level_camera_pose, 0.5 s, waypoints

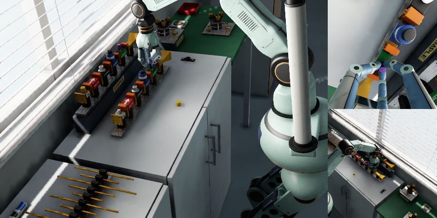R -133 893 1580, 1 100 -1, -93 1 36, 9, tips 0 -12 145, 10 6 146, -12 7 145. Base. Camera 1002, -5 58 81, 100 9 0
R467723645501600499407501536009t500500500i500500500m500500500 B500500500

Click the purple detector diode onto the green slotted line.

R467724645501600499407501536017t500495501i505502500m496502501
